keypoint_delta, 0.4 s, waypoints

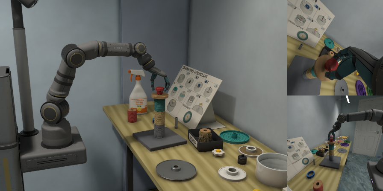R 77 447 1632, -2 100 -1, 100 2 -5, 45, tips 13 11 105, 18 68 106, 3 67 105. Base. Camera 722, 0 28 96, 100 0 0

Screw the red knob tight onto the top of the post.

R500499499526500443480499559t500498500i500501500m500501500 B500500500
